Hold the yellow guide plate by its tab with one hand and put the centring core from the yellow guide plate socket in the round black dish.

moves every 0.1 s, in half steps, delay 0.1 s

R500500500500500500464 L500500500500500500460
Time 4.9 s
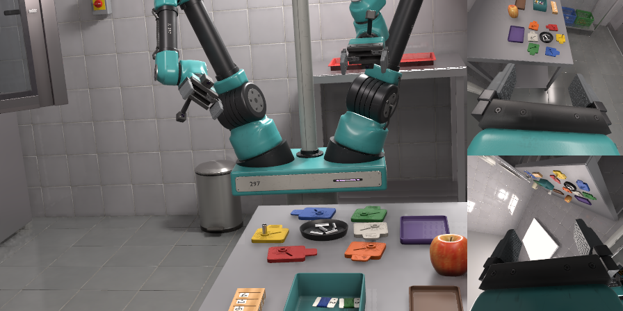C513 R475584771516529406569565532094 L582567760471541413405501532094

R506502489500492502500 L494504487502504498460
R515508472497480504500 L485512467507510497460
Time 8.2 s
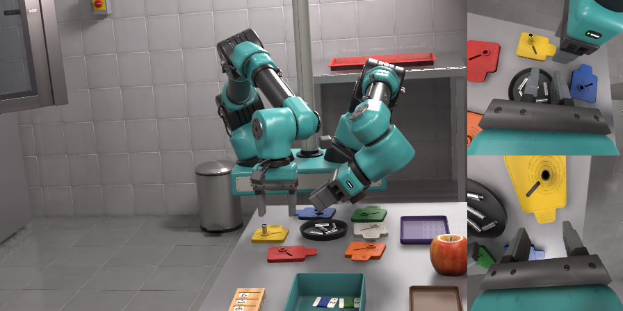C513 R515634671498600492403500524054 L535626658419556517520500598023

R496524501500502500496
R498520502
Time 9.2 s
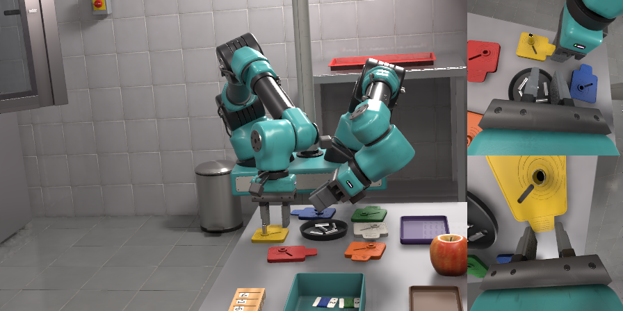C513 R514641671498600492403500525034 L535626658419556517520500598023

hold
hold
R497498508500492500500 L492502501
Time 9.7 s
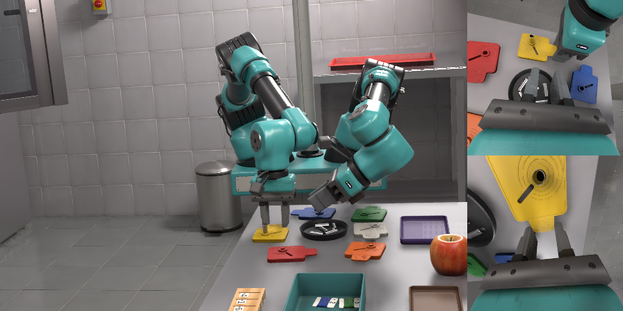C513 R513640672498600492402500521034 L534626658419556517520500598023

R485498532500464498500 L456508509
R482498534498460500500 L439512513498500500500
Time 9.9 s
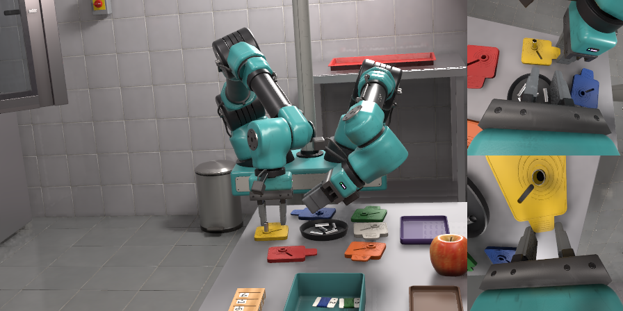C513 R512640675499600492400500509034 L530627659419556517520500598023

R485498532500460500500 L433512512
R488502524500468500500 L433516512
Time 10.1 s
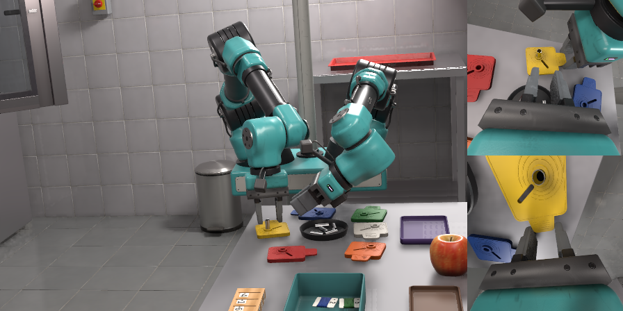C513 R510640678501600491400500494034 L523628661419556516521501598023

R492504515500478500500 L437518512498500500500
R495502507 L447520512
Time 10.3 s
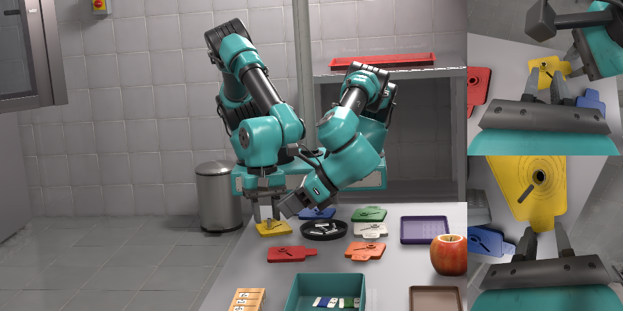C513 R509640681502600491402500483034 L516630662419556516521501598023

L458518508
R500500500500500500500 L469516505
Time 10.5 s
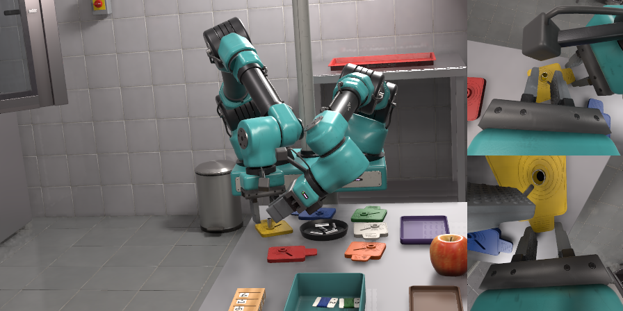C513 R509640681502600491402500480034 L511632663419557516521502598023

L479512505
L489506502
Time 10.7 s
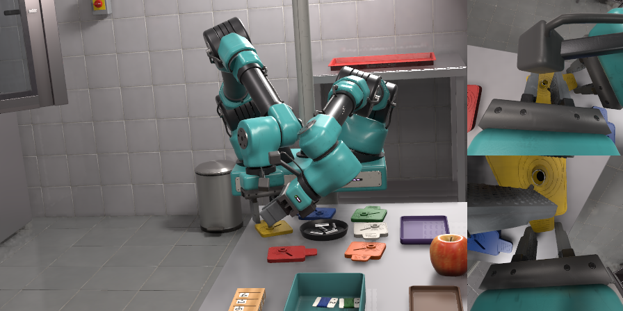C513 R509640681502600492402500480034 L508634663419557516521502598023

L494502501
hold
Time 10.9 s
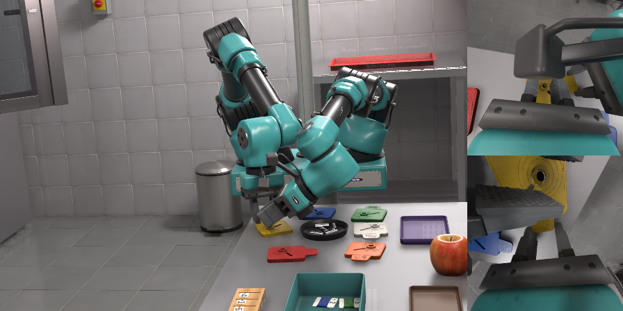C513 R509640681502600492402500480034 L507634664419557516521502598023

hold
hold
L502500502500500500496
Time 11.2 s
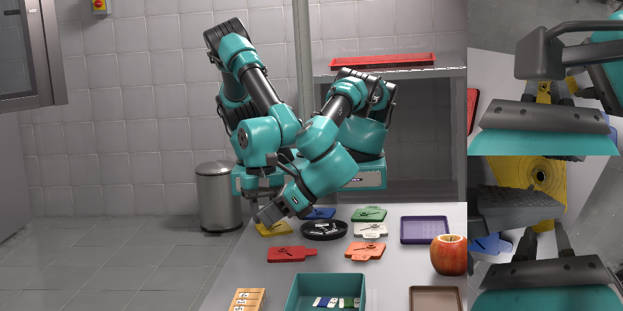C513 R509640681502600492402500480034 L507634664419557516521502598023

hold
L502500502500500500496
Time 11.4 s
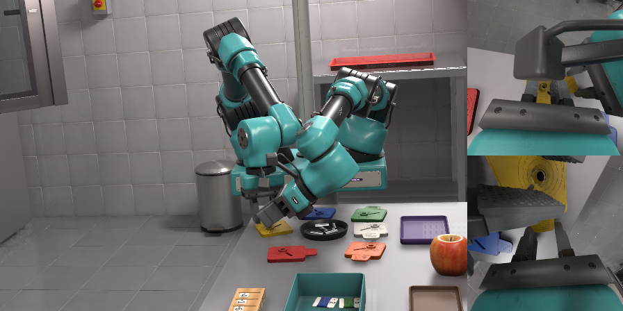C513 R509640681502600492402500480034 L507634664419557516521502598019

hold
L500498500500500500496
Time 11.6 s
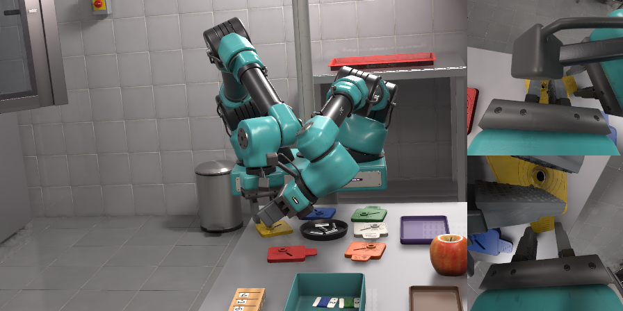C513 R509640681502600492402500480034 L507634664419557516521502598015

hold
L500500500500500500497
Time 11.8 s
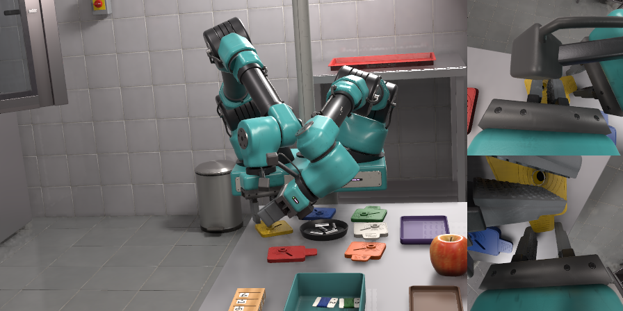C513 R509640681502600492402500480034 L507634664419557516521502598011

hold
L500500500500502500497
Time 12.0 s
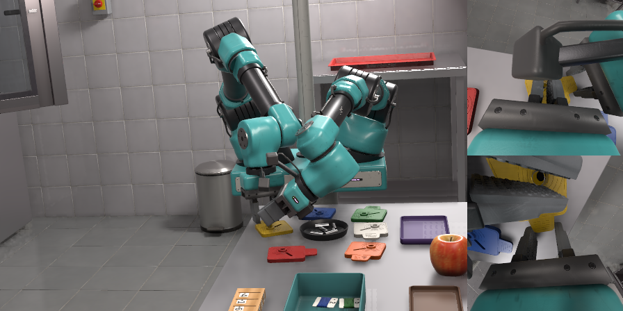C513 R509640681502600492402500480034 L507634664419557516520502598010

hold
hold
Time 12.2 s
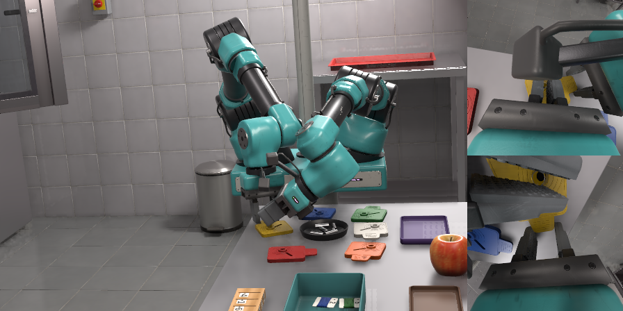C513 R509640681502600492402500480034 L507634664419557516521502598009

R500500500 L500498500
L500484500498498500500
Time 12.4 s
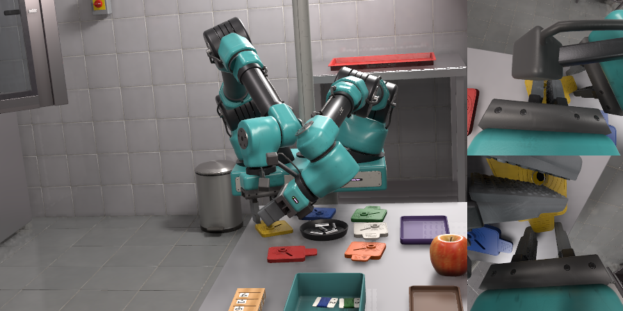C513 R509640681502600492402500480034 L507634664419557517521502598009

L500468500
L500468500498500500500
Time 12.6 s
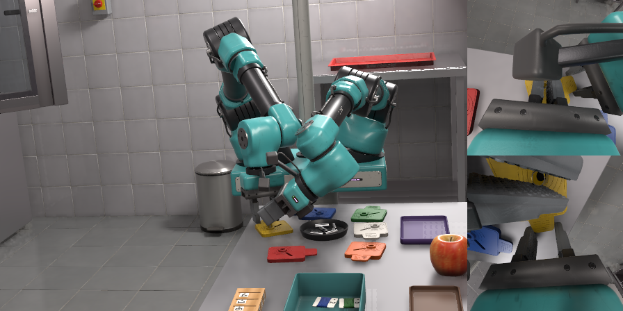C513 R509640681502600491402500480034 L507633664419557516521502598009

L500478500
L500486500
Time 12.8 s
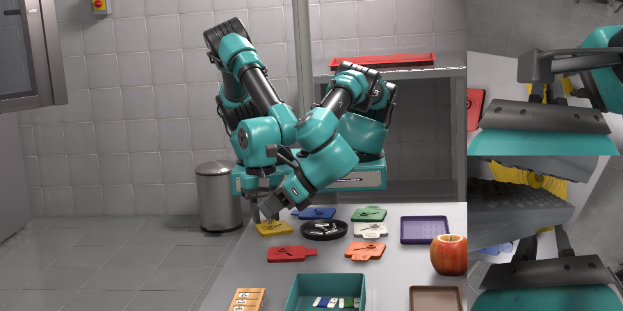C513 R509640681502600492402500480034 L507629664419557515521503598009

L500494500
L500498500
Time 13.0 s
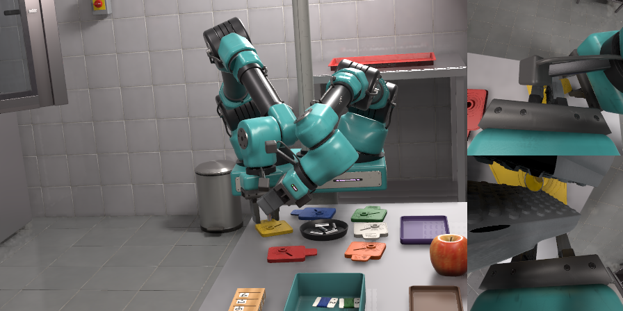C513 R509640681502600492402500480034 L507628664419557515521503598009

hold
hold
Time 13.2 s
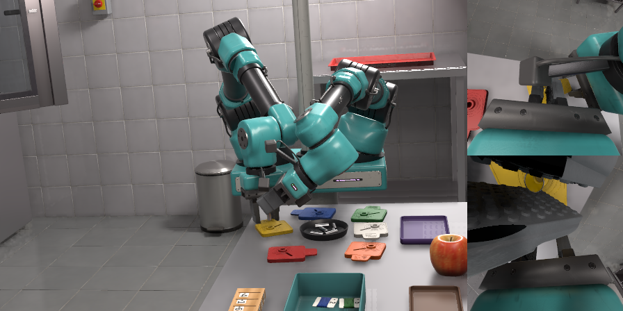C513 R509640681502600492402500480034 L507627664419557515521503598009

hold
L517500493500496500500
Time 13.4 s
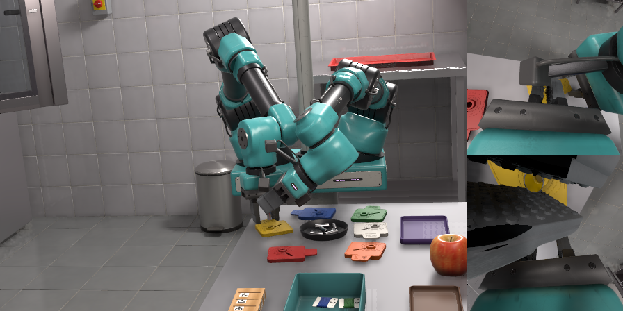C513 R509640681502600492402500480034 L507627664419557515521503598009

L539500482502490500500
L563500472502484500500
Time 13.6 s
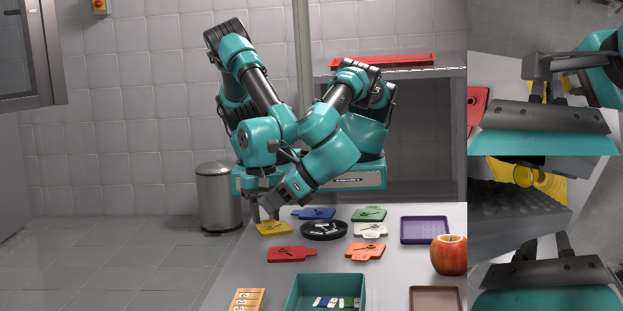C513 R509640681502600492402500480034 L510627663419557514519503598009

L576500466502480500500
L581500464502480500500
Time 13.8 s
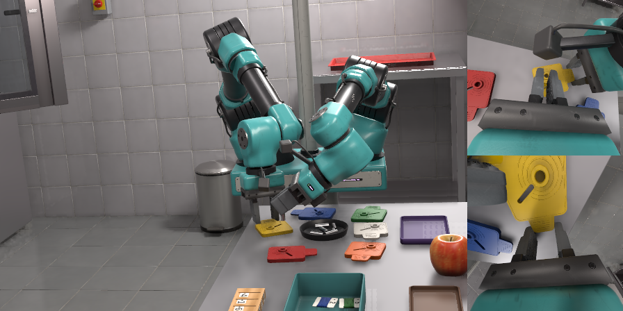C513 R509640681502600492402500480034 L517627660418557509512502599009

L570504469504482501500
L546510481502488500500
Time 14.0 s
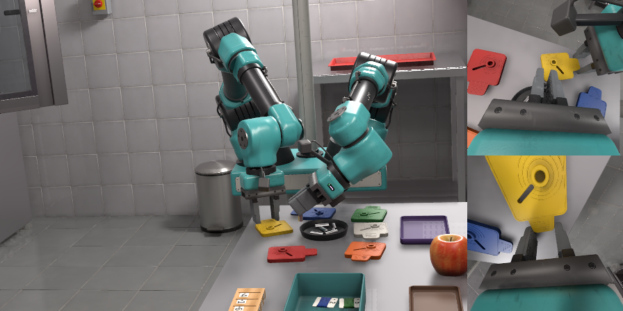C513 R509640681502600491402500480034 L525627656418556503505501600009

L528520488500492498500
L509524495
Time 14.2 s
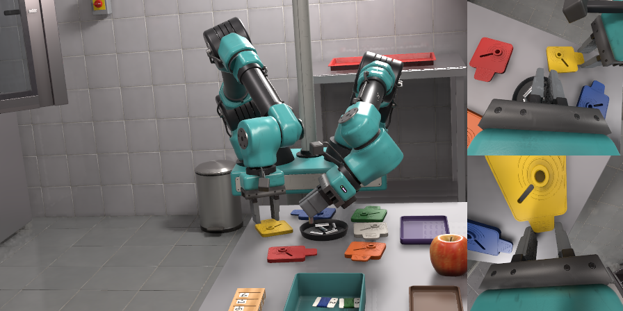C513 R509640681502600492402500480034 L530629654417556500501500600009

L502524498
L500520500
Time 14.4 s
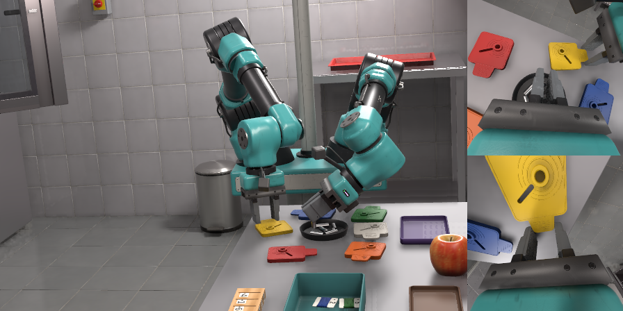C513 R509640681502600492402500480034 L530631654418557500500500600009

L500512500
hold
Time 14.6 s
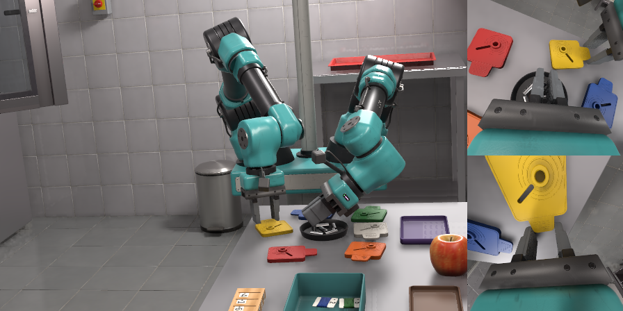C513 R509640681502600492402500480034 L530633654418557500500500600009

hold
hold
L500500500500500502512
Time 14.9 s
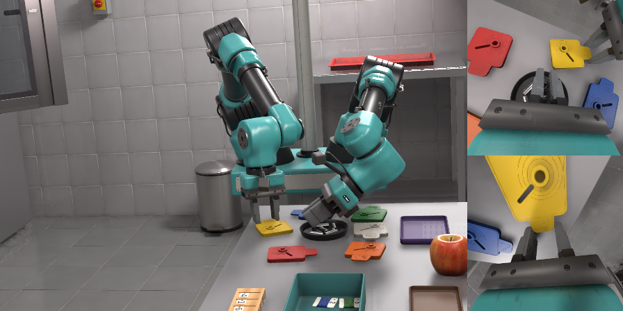C513 R509640681502600492402500480034 L530634654418557500500500600009

hold
hold
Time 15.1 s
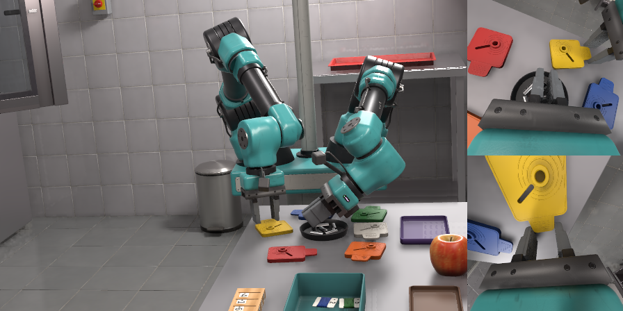C513 R509640681502600492402500480034 L530634654418557500500500600013

hold
L500490500
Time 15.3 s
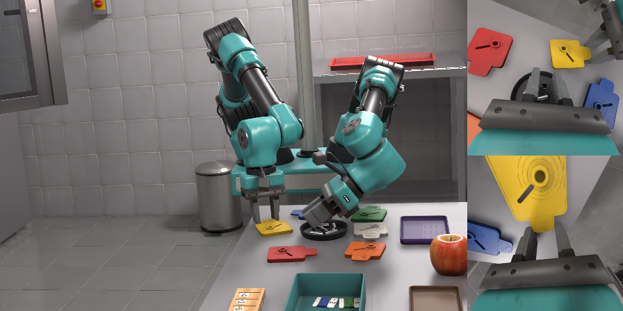C513 R509640681502600492402500480034 L530634654417556500500500600021

L500470500
R500500500500500500513 L504442503
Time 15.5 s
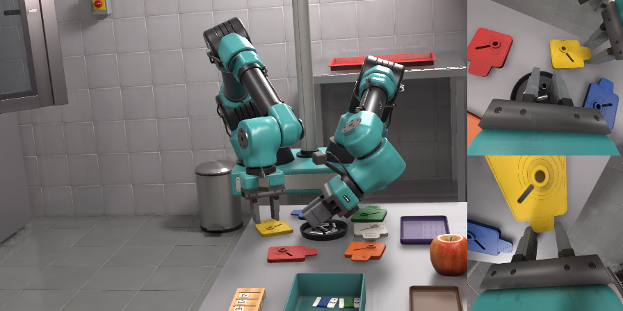C513 R509640681502600492402500480034 L530633654417556500500500600021

L511418506
L526410516
